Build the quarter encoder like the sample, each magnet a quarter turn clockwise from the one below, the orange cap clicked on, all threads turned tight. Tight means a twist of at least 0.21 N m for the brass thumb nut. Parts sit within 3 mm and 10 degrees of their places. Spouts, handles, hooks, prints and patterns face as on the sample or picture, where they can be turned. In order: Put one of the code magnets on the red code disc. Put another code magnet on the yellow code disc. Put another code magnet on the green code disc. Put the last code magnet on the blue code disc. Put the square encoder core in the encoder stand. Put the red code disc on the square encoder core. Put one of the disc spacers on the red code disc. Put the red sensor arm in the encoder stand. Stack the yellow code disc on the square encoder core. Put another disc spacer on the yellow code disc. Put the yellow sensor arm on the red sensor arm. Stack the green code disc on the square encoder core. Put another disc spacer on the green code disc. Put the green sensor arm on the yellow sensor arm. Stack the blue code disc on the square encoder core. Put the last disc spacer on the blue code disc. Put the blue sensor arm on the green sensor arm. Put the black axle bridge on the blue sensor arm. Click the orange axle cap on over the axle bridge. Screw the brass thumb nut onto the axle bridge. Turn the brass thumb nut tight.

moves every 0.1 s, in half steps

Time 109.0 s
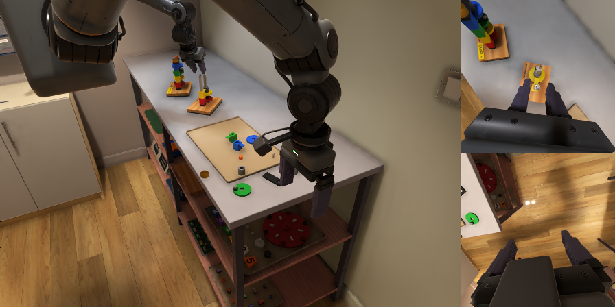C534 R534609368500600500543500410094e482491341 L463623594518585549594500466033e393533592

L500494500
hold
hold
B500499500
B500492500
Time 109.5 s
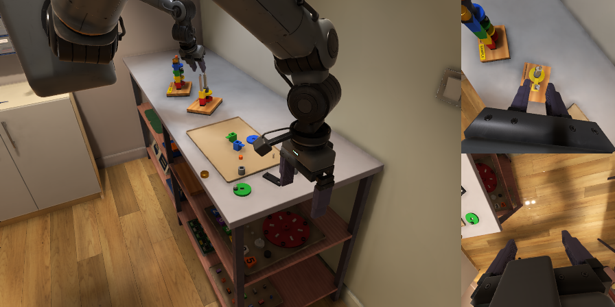C534 R534609368500600500543500410094e482491341 L463622594517585549594500466033e393533592

B500478500
B501463500
B501452500
B501446500
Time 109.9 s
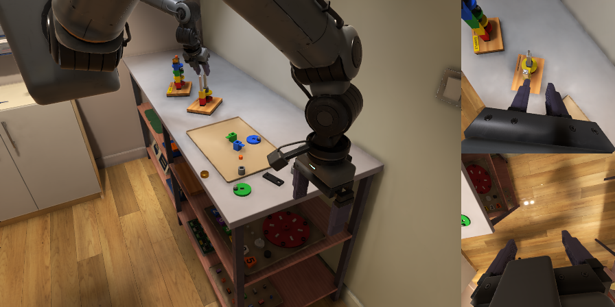C534 R540609355500600500543500410094e489491328 L469622581518585549594500466033e399533579

B501445500
B501449500
B501458500
B500471500
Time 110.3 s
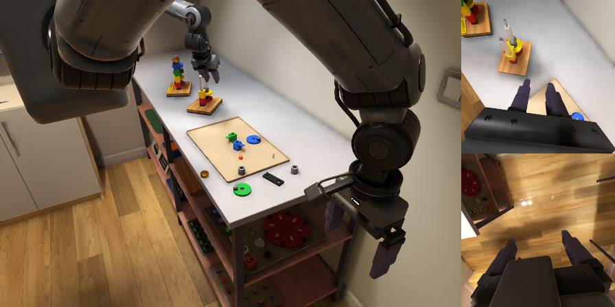C534 R551609334500600500543500410094e499491308 L480622560518585549594500466033e410533559

B500486500
hold
hold
hold
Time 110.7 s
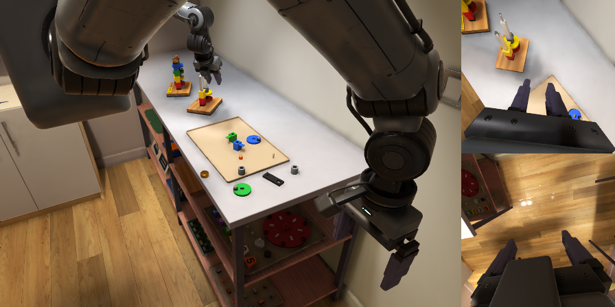C534 R552609332500600500543500410094e501491304 L481622557517585550594500466033e411533556

hold
hold
L504506480497502501536
L509516456495504502500
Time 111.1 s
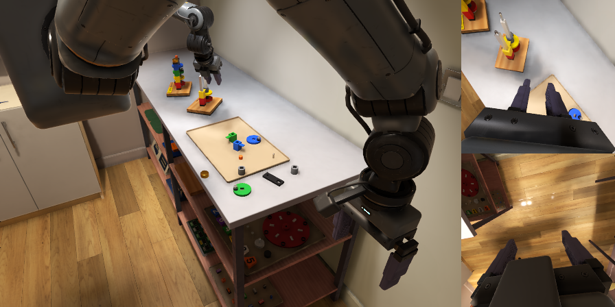C534 R552609332500600500543500410094e501491305 L481623556517586549594500466033e412533556

L518526430490506503500e555492492
L522530410488508504500e569490485
L523532401487510505500e572504482
L523536397486510507500e580504474
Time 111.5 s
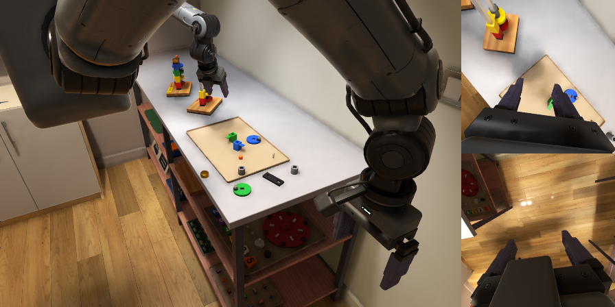C534 R552609332500600500543500410094e501491304 L486629537518590540592500460066e426533553

L521536396486510507500e583498467
L522534399487510505500
L522536399486510507500
L523536397486510507500
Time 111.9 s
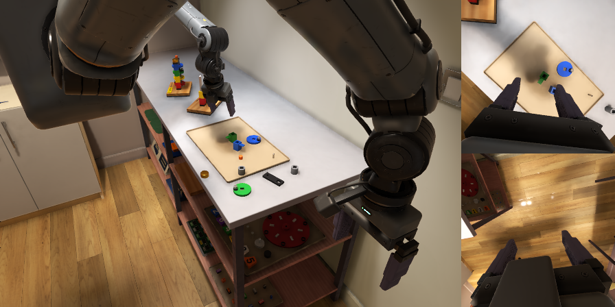C534 R552609332500600500543500410094e501491304 L491637514515594530588501453069e443535545

L523534395486510507500
L522534399486508507500e561526451
L522534399486510507500e557524450
L522534399486510507500
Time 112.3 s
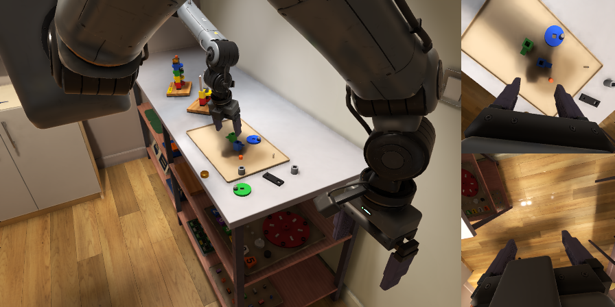C534 R552609332500600500543500410094e501491304 L496645491512597519585500447069e457541534

L520534398488510508500
L522534399489510506500
L523534397488510508500
L522534399488510508500
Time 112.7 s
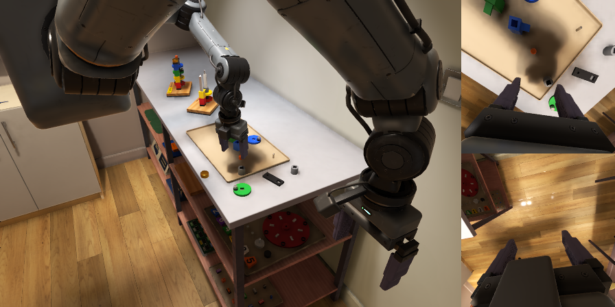C534 R552609332500600500543500410094e501491304 L501653469506599510580501441069e468550520

L522532399488510508500
L519530406488508508500e531528430
L516524424491506505500e523518443
L510516450494504504500
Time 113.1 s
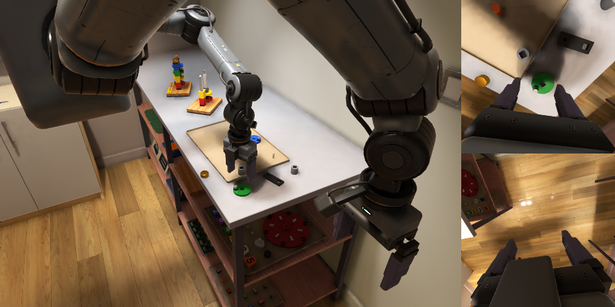C534 R552609331500600500543500410094e501491304 L505659448501600501576500436069e474556505

L504508476
hold
hold
hold
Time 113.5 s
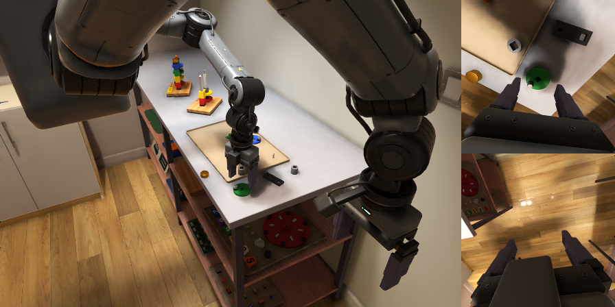C534 R552609332500600500543500410094e501491304 L506660445500600500576500435069e475557502

hold
hold
hold
L501500503
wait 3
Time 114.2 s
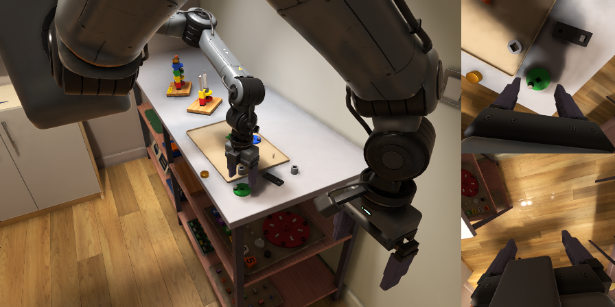C534 R552609332500600500543500410094e501491304 L506660445500600500576500435069e475557503

L498512499500502500500
L498524499
L500536500
L502542501
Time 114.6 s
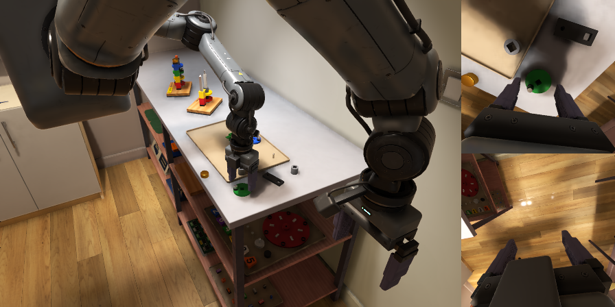C534 R552609332500600500543500410094e501491304 L506665445500600500575500434069e475560502

L500538500
L498524499
L500510500
hold
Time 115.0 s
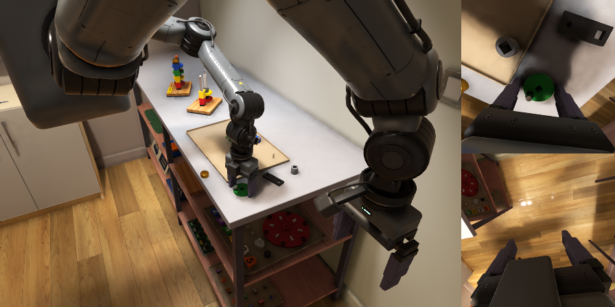C534 R552609332500600500543500410094e501491304 L505671445500600500575500434069e474563500

L502500501500500500460
L500500500500500500460
L498500499500500500460
hold
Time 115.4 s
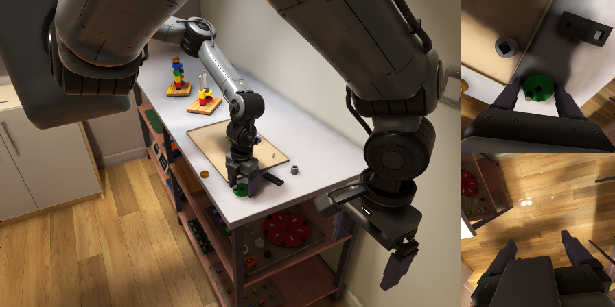C534 R552609332500600500543500410094e501491304 L506671445500600500575500434069e474563500

L500500500500500500460
L503500499500500500490
L500500500500500500490
L500500500500500500490
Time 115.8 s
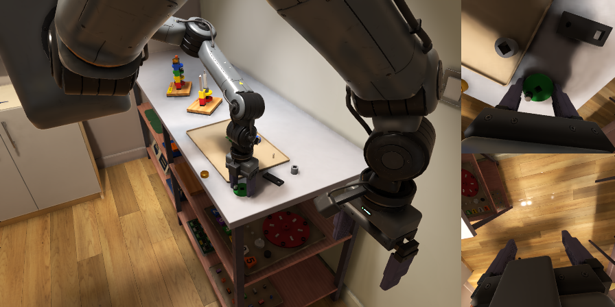C534 R552609332500600500543500410094e501491304 L506671445500600500575500434057e474563500

hold
hold
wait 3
L498480504500490500500
L498462510500480500500
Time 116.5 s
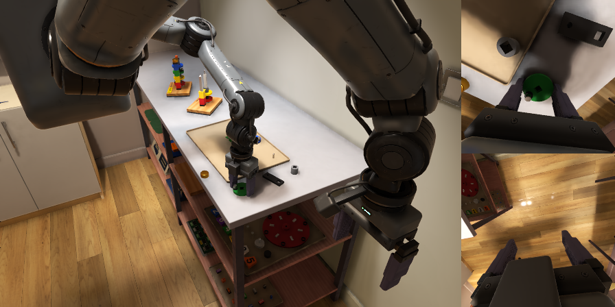C534 R552609331500600500543500410094e501491304 L505669445500600500577500437057e474563501

L496454526500472500500
L489456543500466500500
L484464560500464500500
L483472573500462500500e468480567
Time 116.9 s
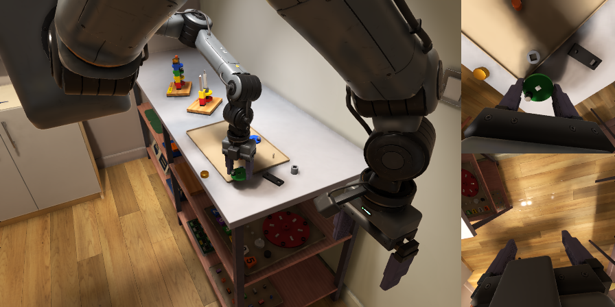C534 R552609332500600500543500410094e501491304 L503660455500600500591500458057e470559512

L481478579500462500500
L480480580499464502500
L480480580499464502500
L480480580500462500500
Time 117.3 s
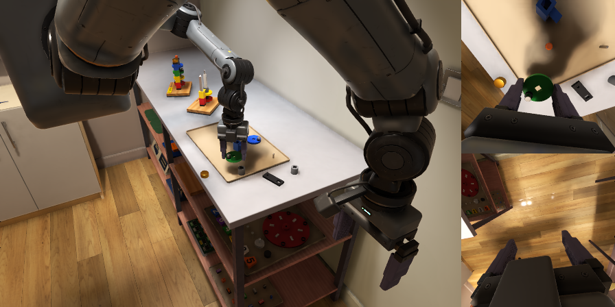C534 R552609332500600500543500410094e501491304 L499655472500600500599500485057e460555527

L480480580500462500500
L480480580500464500500
L483478579500464500500
L483478579500464500500e448478543
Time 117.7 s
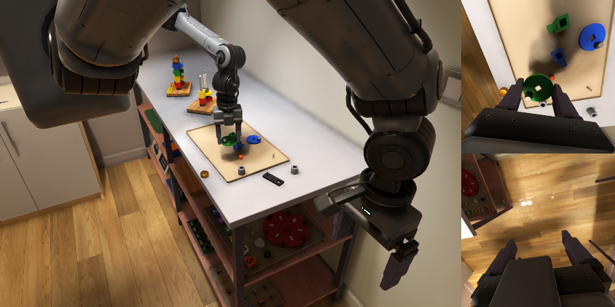C534 R552609332500600500543500410094e501491304 L495650490501600500599500514057e448552539

L480480580500462500500e447476541
L480480580500462500500
L480480580499464502500
L482478581500464500500
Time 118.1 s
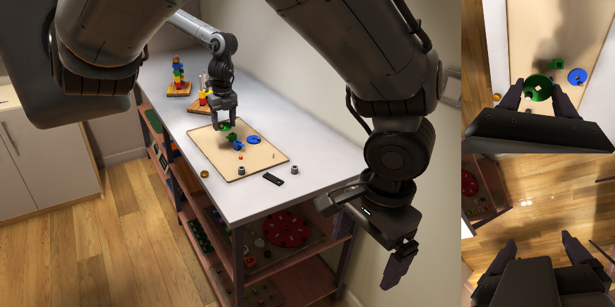C534 R552609332500600500543500410094e501491304 L490646508500600500591500542057e435548548

L482478581502462501500
L480478580502462501500
L481478579500462500500
L480480580500464500500
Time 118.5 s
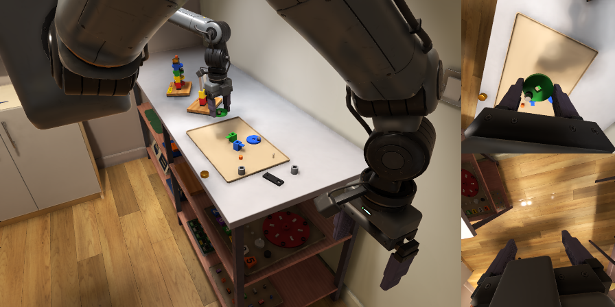C534 R552609332500600500543500410094e501491304 L486641526500600500574500567057e423545553

L480480580500464500500e458480513
L482478581500462500500
L482478581500462500500
L480480580500464500500
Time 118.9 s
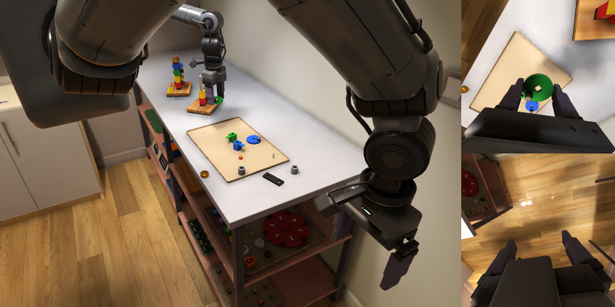C534 R552609332500600500543500410094e501491304 L481636544500600500552500585057e414541555

L482478581500464500500
L480478580500462500500
L481478579502462501500
L481480579500464500500
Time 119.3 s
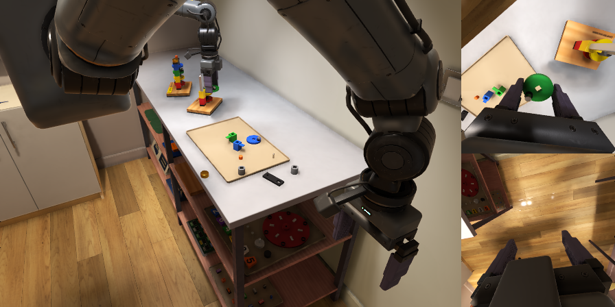C534 R552609332500600500543500410094e501491304 L478632560500600500529500596057e408539556

L480480580500464500500e490488503
L480478580500462500500e496476500
L482478581502462501500e506472500
L482480581502464501500e510478497
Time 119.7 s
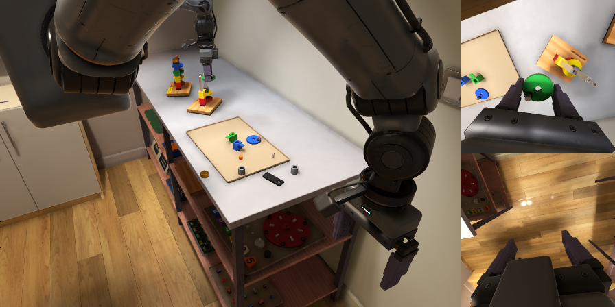C534 R552609332500600500544500410094e501491304 L473626580500600500497500600057e408535556

L480480580500464500500e514484497
L481478579500462500500e521484496
L483482578502464501500e529492497
L482490570502464501500e533500498
